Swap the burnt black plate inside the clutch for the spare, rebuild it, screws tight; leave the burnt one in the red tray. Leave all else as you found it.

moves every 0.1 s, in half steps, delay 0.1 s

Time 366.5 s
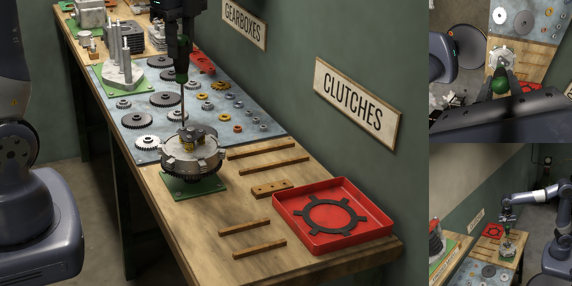C530 R484604515500600500557500582032e422527461

R499498496502392500500
R499506496500432500500
R500512498500484500500
R500508500500546500500
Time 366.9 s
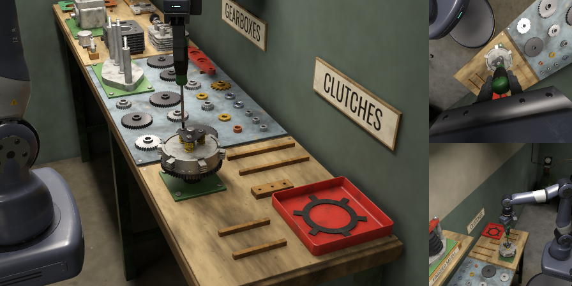C530 R483604514500600500499500600032e422527460

R502502500500594498500
R502502500500614498500
R504502501500618498500
R504502501500618498500
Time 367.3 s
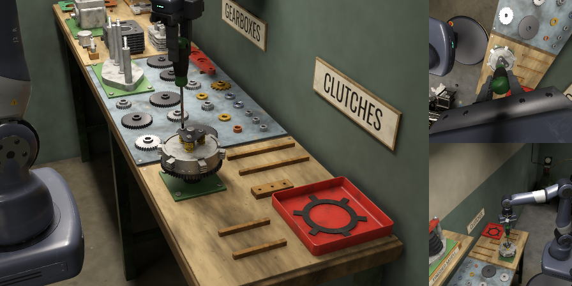C530 R483605515500600500553500585032e422527461

R504502501500618498500
R504502499500620498500
R506502499500620498500
R504502499500620498500
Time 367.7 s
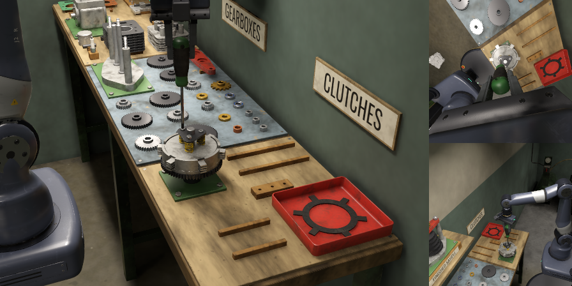C530 R484605515500600500600500502032e423527461

R505502497500620498500
R503502496500620498500
R503502496500620498500
R503502494498620498500
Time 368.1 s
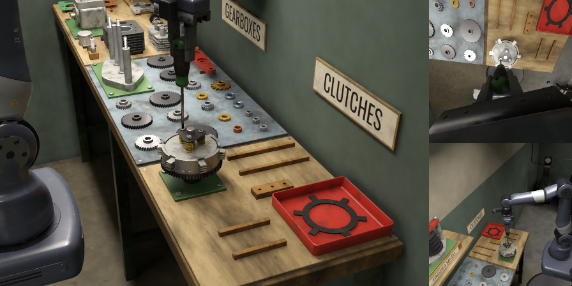C530 R485605515499600500572501431032e423527461

R501502494498620498500
R501502494498620498500
R499502494498620498500
R499502494498620498500
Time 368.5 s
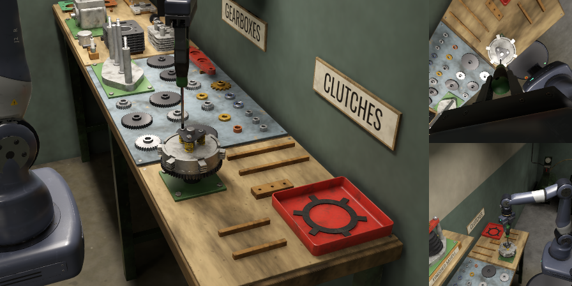C530 R485605514500600500480500402032e423527461

R499502496498618498500
R499502496498618498500
R497502495498620498500
R496502497500622498500
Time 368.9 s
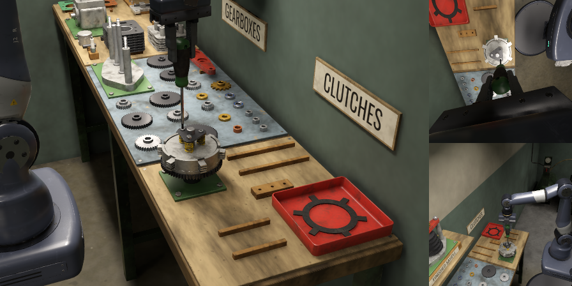C530 R484605513500600500417500444032e422527460

R496500497500610498500
R498494498498562500500
R500486498500506500500
R502488498500448500500
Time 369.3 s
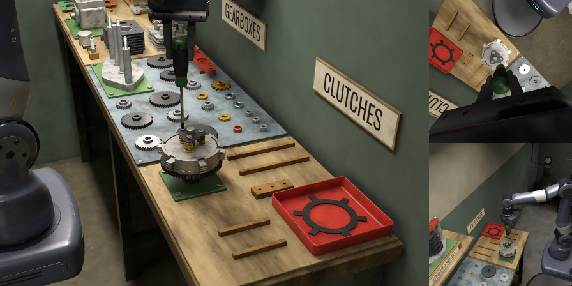C530 R484605513500600500401500512032e422527460

R502494498500404500500
R504498499500386502500
R504498501500384502500
R502500500502384500500
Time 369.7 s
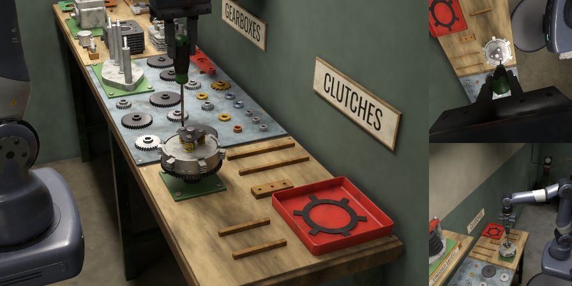C530 R485603513500600500416500446032e422527460

R502500500502384500500
R502498500500382502500
R502500502500382502500
R500500502500382500500
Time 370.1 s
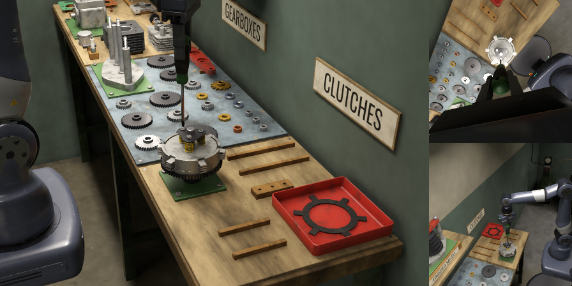C530 R485603514500600500489500401032e423527461

R500500502500384500500
R498498502500384502500
R498498502502384502500
R498500502502384500500
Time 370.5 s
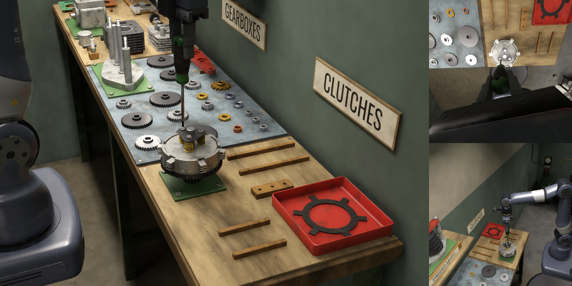C530 R485604515500600500569500428032e423527461

R498500500500384500500
R496498499500382500500
R496498499500382502500
R496500497500384502500
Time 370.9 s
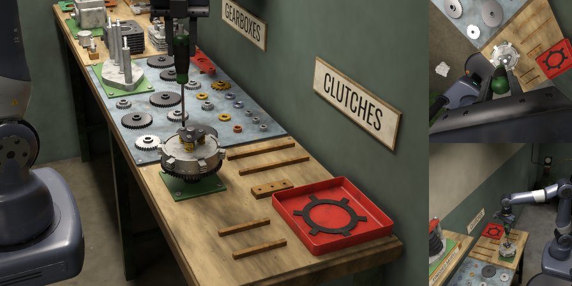C530 R484604515500600500600500497032e423527461

R496500497502384500500
R496498497502384500500
R497498495500384500500
R497498495500384500500
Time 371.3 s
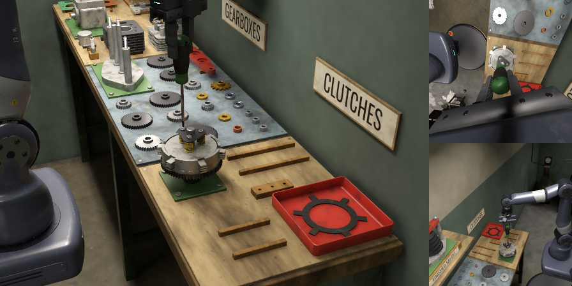C530 R484604515500600500566500575032e422527460

R499498496500390502500
R499498496500432500500
R500500498500476500500
hold
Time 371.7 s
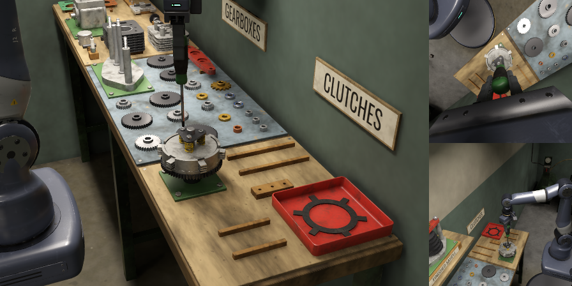C530 R483604514500600500499500600031e422527460

R500498498
hold
hold
R500506498502504500500
R500512498502514500500
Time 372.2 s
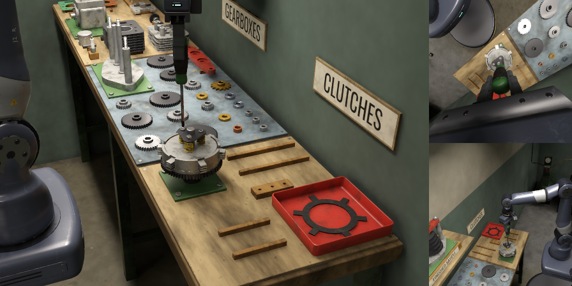C530 R483604514500600500497500600031e422527460

R500510500500554500500
R502504502500594498500
R502502500500612498500
R504502501500618498500
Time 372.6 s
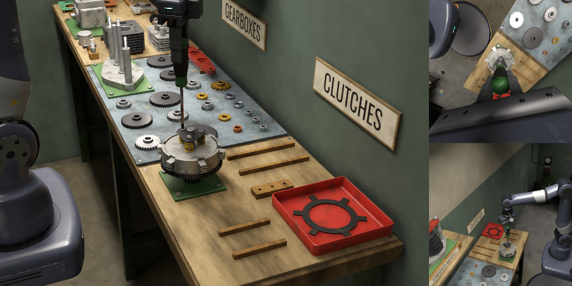C530 R483605514500600500536500593031e422527461

R504502501500620500500
R504502501498618498500
R504502499498618498500
R505502497500618498500
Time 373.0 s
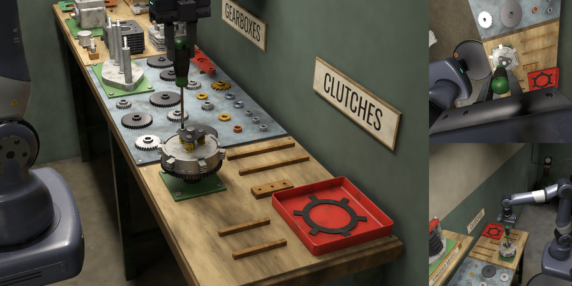C530 R484605515500600501591500542031e423527461

R505502497500618498500
R505502497498618498500
R503502496498618498500
R503502494498618498500
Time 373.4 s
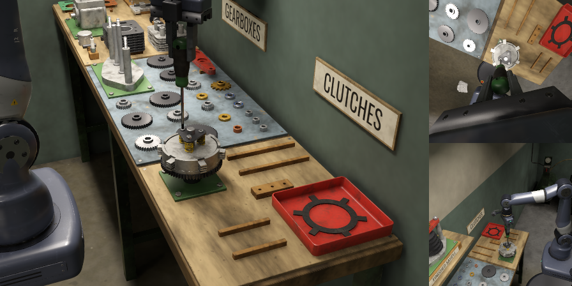C530 R485605515500600500585501447031e423527461

R501502494500618498500
R501502494500620498500
R501502494498620500500
R501502496498618500500
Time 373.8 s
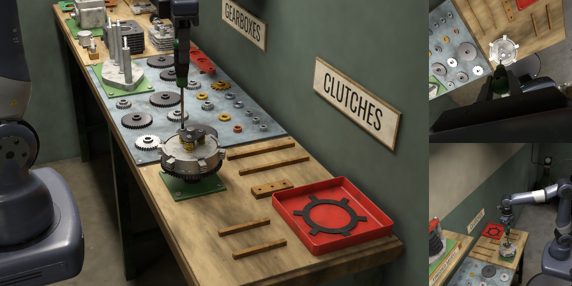C530 R485605514500600501512501401031e423527461

R499502496498618500500
R497502495498618498500
R497502495498618498500
R497502495500618500500
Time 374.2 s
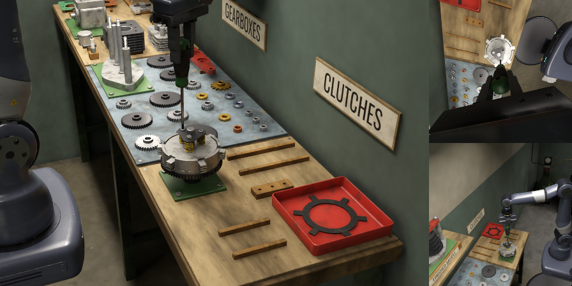C530 R485605513500600500431500428031e422527460

R496502497500620500500
R496500499498610500500
R498494500498564500500
R500486498500504500500
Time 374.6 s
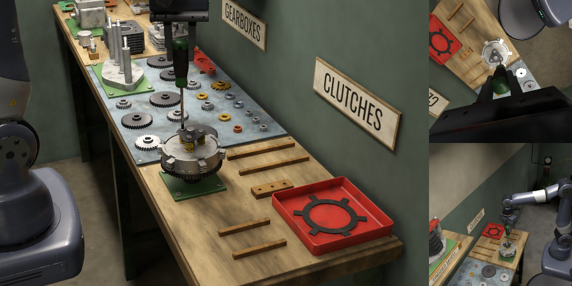C530 R484605513500600500400500506031e422527460

R502486498500446500500
R502494498500404500500
R502500498502388500500
R502500498502386502500
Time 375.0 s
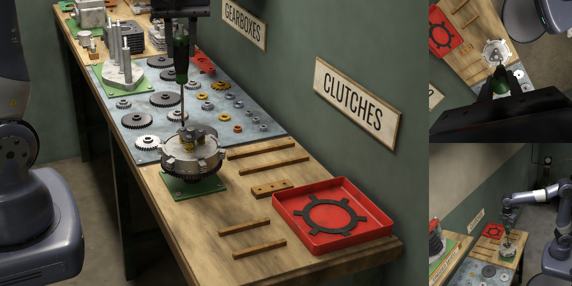C530 R484604513500600500401500486031e422527460

R502498498500384502500
R502498500500384500500
R502498500502384500500
R502500502502382500500
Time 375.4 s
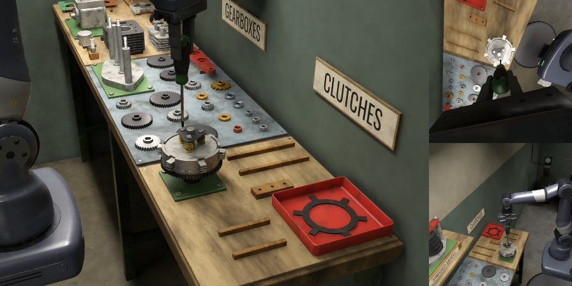C530 R485604513500600500457500410031e422527460

R502500502500384500500
R500500502500384500500
R498498502500384502500
R498498502500384502500
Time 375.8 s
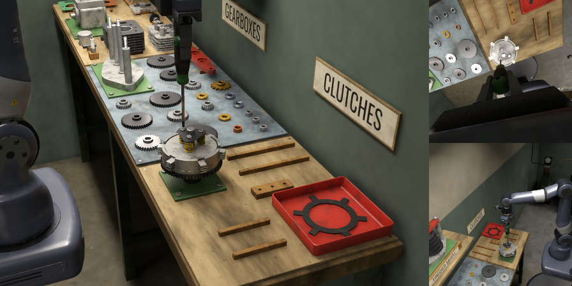C530 R485604514500600500542500409031e423527461

R498500502500382500500
R498500500502384500500
R496498499502384500500
R496498499500384500500
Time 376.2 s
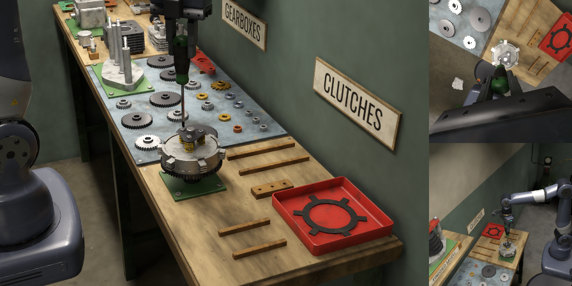C530 R485604515500600500597500475031e423527461

R496500499500382500500
R496500497500382502500
R497498495500384500500
R497498495502384500500
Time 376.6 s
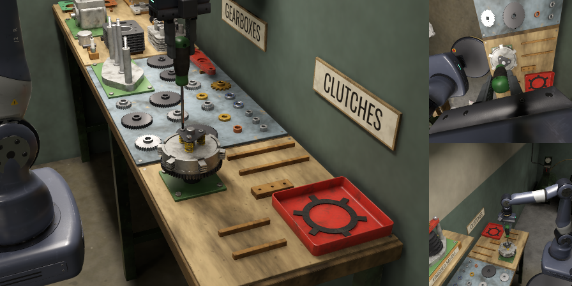C530 R484604515500600500587500550031e422527461

R497498495502384500500
R499500496500392500500
R499506496500434500500
R500512498500484500500
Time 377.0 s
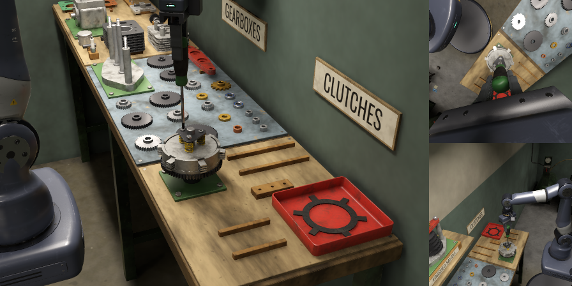C530 R483604514500600500508500600031e422527460

R502510498498546500500
R502508500498594500500
R502508500498614500500
R504508501498620500500
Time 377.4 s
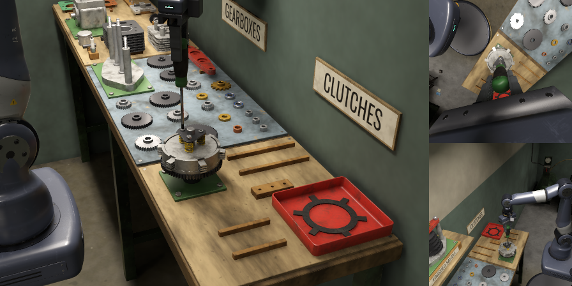C530 R483605515500600501533499594031e422527460

R504508501498620500500
R504508499498620500500
R502508498498620500500
R503508496498620500500
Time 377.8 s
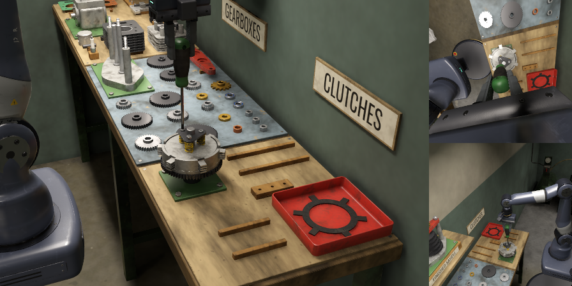C530 R484605515500600501594500534031e423527461

R503508496498620500500
R503508496498620500500
R503508496498622500500
R501508494500622500500
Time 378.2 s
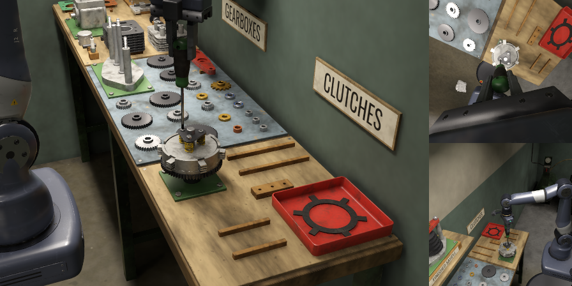C530 R485605515500600500586500449031e423527461

R501508494500622500500
R499508496500622500500
R499508496500620500500
R499508496500622500500
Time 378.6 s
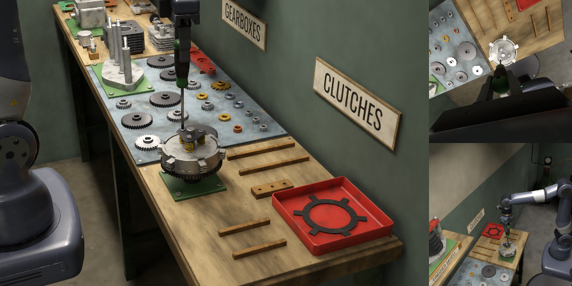C530 R485605514500600500514500401031e423527461

R499508496500622500500
R498508498500620498500
R496508497500624498500
R498508498500618498500
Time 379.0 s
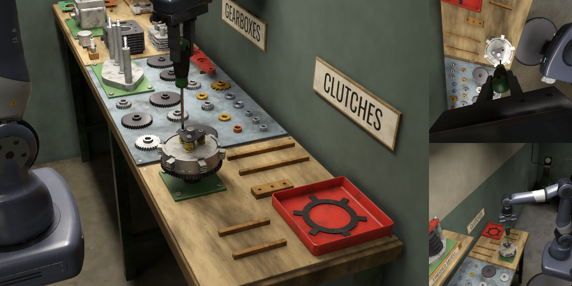C530 R485605513500600500432500427031e422527460

R498508500500588500500
R500508500500560500500
R500508500500548498500
R500508500500546498500
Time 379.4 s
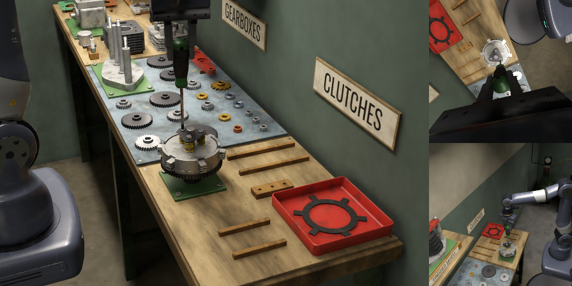C530 R484605513500600500402500478031e422527460

R500508500500544498500
R500508498500542498500
R502508498500528498500
R502508498500514500500
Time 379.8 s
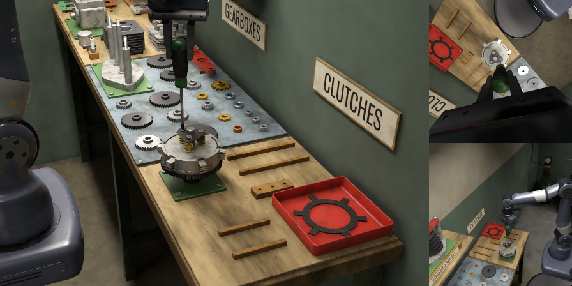C530 R484605513500600500401500511031e422527460

hold
hold
R500508498500520498500
R500508500500534498500
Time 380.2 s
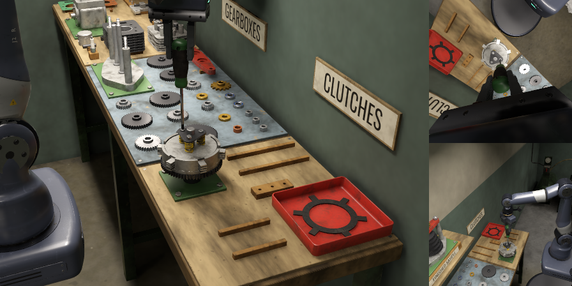C530 R484605513499600500401499515031e422527460

R500508500500540498500
R502508500500538498500
R502508498500526500500
hold
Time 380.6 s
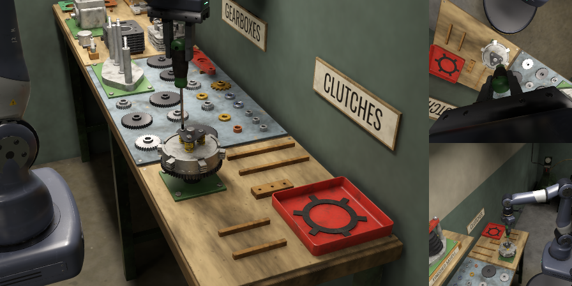C530 R483605513500600501407499537031e422527460

hold
R500504498500500498500
R500500498500494498500
R502492498498494498500
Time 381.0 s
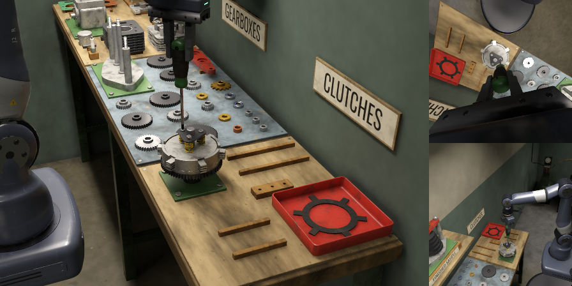C530 R484605513499600501408499539031e422527460

R502486498498490500500
R502486498500454500500
R502490498502412500500
R503490496502394500500
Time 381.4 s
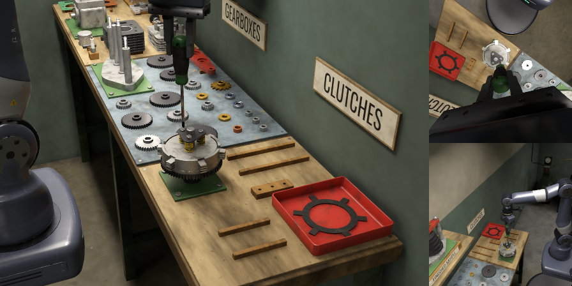C530 R484603513500600500403500522031e422527460

R503490496500390500500
R503492494500390500500
R505492493500390502500
R506494489502390502500
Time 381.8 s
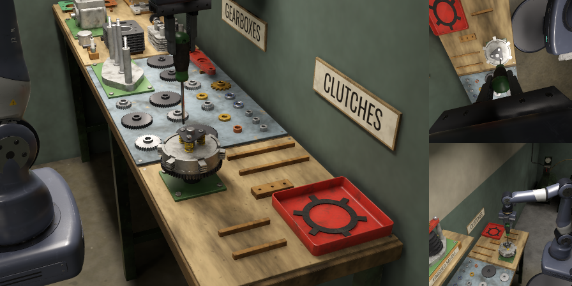C530 R485601513500600500417500444031e421527459

R506496489502390500500
R506498489500390500500
R506498487500390500500
R506500487500390500500
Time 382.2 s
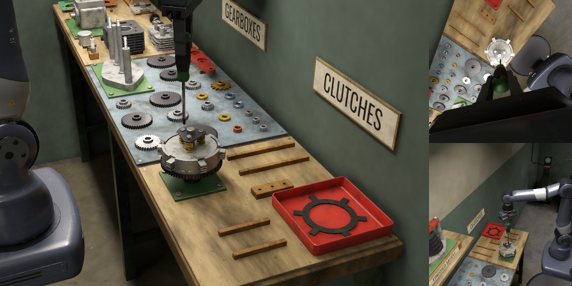C530 R486600511500600501475501403031e421527459

R506500487500390500500
R506498487500390502500
R504498487500390502500
R504500489502388500500
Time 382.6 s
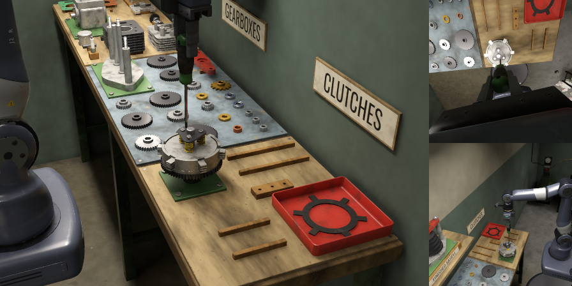C530 R487600508500600500555500416031e421527458

R502500488502388500500
R500500490500390500500
R499500492500390500500
R499502496500390500500
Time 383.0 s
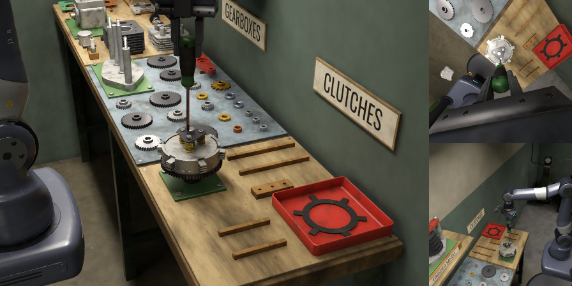C530 R488600506500600500600500496031e421527458

R499502496500390500500
R496504497500390500500
R496504497502390502500
R498504498502388502500
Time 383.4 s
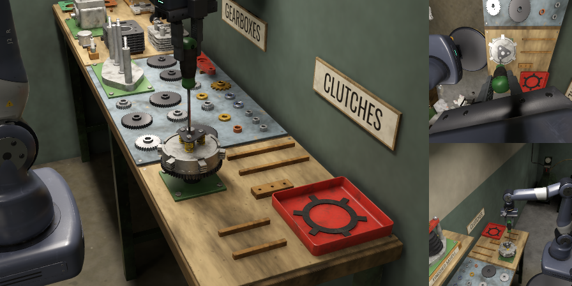C530 R488601505500600500571500571031e421527457

R499504496500396500500
R499504496500436498500
R498500498
hold
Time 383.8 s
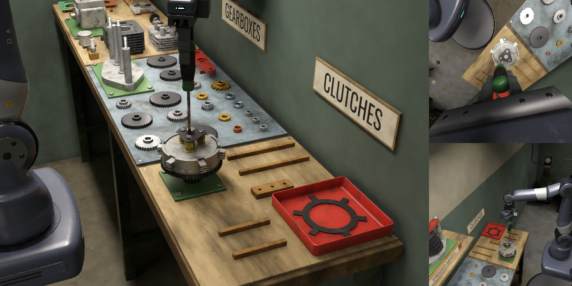C530 R487602505500600500509500600031e420527457

hold
R500500502500500502500
hold
R498498502
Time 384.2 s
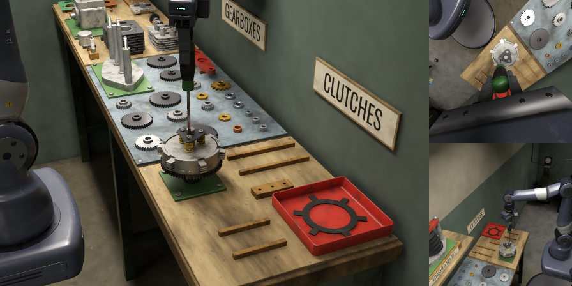C530 R487602505500600500508500600031e420527457

R498498500
hold
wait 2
R500506498500502500500
R500510498500512500500
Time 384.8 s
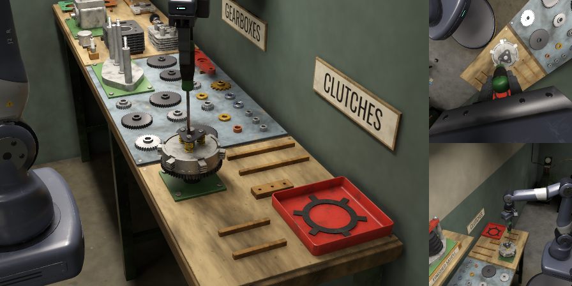C530 R487602506500600500508500600031e421527458

R502508500500554498500
R502504500498596498500
R504504501498614498500
R506504499500618498500
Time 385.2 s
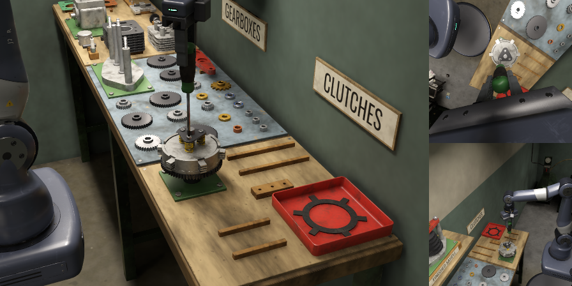C530 R487604506500600500535500594031e421527458

R506504499500618498500
R504504499498618498500
R505502497498618498500
R505502497500618498500
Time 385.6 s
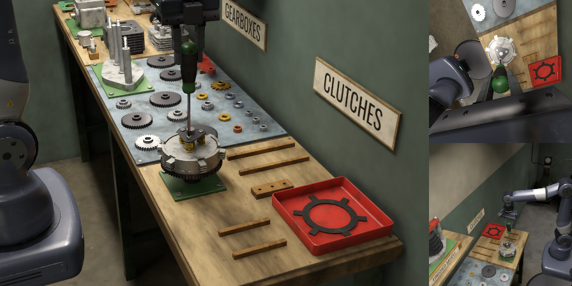C530 R488604506500600500594500533031e422527458

R505502495500618498500
R503502494498618498500
R503502494498618498500
R501502494498616498500
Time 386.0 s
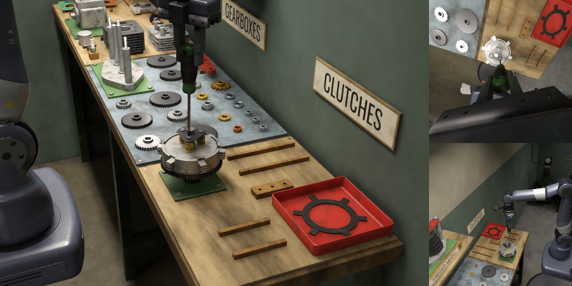C530 R489604505500600500585500447031e422527458

R501502494498618498500
R499502494498618498500
R499502494500618498500
R497502493500618498500
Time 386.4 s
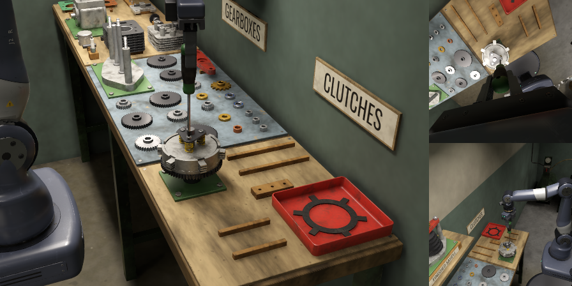C530 R489604505500600500502500400031e422527458

R497502495498618498500
R496502497498618498500
R496502497498618500500
R496502497500618498500
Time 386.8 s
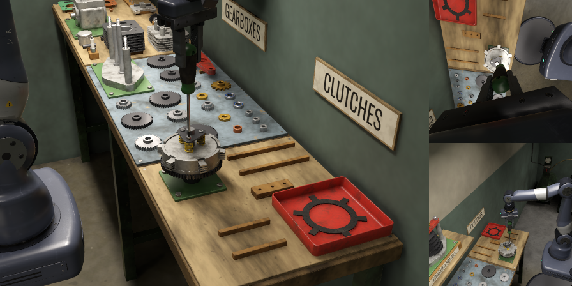C530 R488604504500600500424500435031e421527458

R496502499498616498500
R496500499498608498500
R498494500500564500500
R500486498500506500500
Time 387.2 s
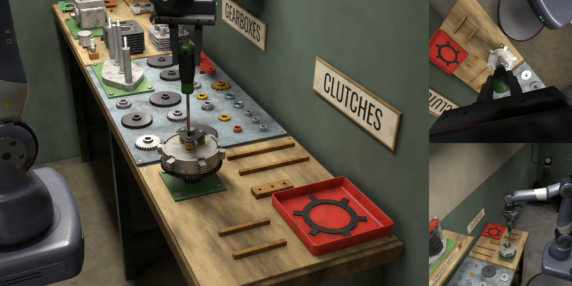C530 R487604504500600500401500515031e420527457

R503488496500446500500
R503494496500404500500
R505498497500388502500
R504500499502384502500
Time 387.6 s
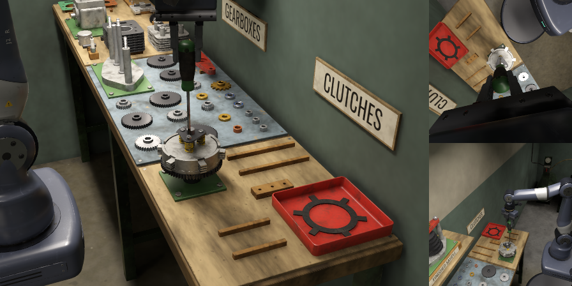C530 R488602504500600500401500485031e420527457

R504500499502384502500
R504498499502382500500
R504498501502384500500
R502500502500384500500
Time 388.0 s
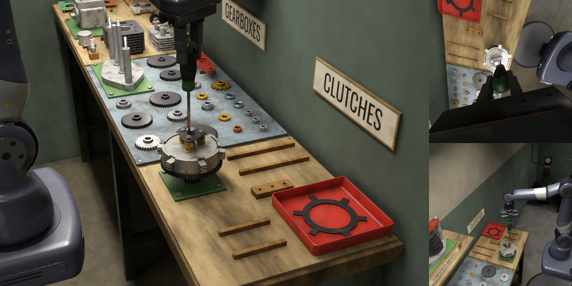C530 R489602504500600500449500414031e421527457

R502500502500384500500
R502500502500382502500
R502500502502382502500
R499500504502382502500
